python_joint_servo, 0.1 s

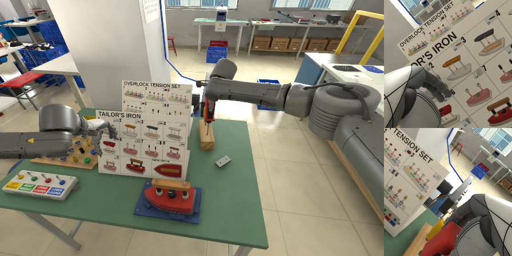R joints 88 25 -85 68 63 -56 62, 826 25 255, -1 2 -100, 98 19 0, 35, tips 14 24 134, 25 75 136, 6 75 135, -11 46 60. L joints 51 94 -76 126 40 -43 72, 569 421 202, 0 0 -100, -100 0 0, 75, tips 11 -6 134, 26 -96 135, 7 -97 135, -11 -44 71. Torso joints 827. Base. Head 8 40. Camera 141 15 695, 75 10 -65, 14 -99 0
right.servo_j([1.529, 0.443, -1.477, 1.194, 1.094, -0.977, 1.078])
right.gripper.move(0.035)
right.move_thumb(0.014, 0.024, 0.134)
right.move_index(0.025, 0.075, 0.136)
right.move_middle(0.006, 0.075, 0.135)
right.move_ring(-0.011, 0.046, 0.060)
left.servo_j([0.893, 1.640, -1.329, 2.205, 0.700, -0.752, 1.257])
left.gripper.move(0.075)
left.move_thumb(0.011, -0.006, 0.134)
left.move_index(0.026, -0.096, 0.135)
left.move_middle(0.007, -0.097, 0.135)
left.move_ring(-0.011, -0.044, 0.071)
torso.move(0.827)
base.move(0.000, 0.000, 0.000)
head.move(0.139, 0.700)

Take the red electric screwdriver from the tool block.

right.servo_j([1.566, 0.480, -1.449, 1.270, 1.108, -1.042, 1.105])
right.gripper.move(0.020)
right.move_thumb(0.018, 0.068, 0.116)
right.move_index(0.023, 0.052, 0.128)
right.move_middle(0.006, 0.054, 0.126)
left.servo_j([0.893, 1.641, -1.328, 2.206, 0.698, -0.753, 1.259])
